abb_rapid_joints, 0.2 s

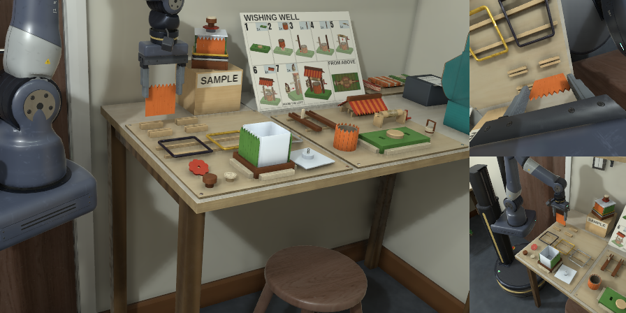R joints 7 15 101 2 63 -74, 414 -35 110, 1 2 -100, -92 40 0, 78. Torso joints 444. Base. Camera -542 -953 507, 75 53 -39, 60 -79 7
MoveAbsJ [6.7,15.4,101.5,1.5,62.7,-74.0], vmax, fine, tool0;
g_MoveTo 77.9;
Set_torso [444.0];
Set_base [0.0,0.0,0.0];

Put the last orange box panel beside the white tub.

MoveAbsJ [14.7,15.4,98.8,1.3,65.6,-81.8], vmax, fine, tool0;
g_MoveTo 68.9;
